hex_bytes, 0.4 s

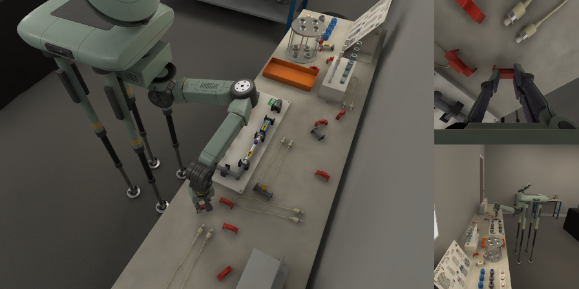R -63 1025 452, 0 100 0, -92 0 -39, 27. Base. Camera 1080, 0 81 59, 100 1 0

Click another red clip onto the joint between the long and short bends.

7056D44CB7FE80861BFF2800800800
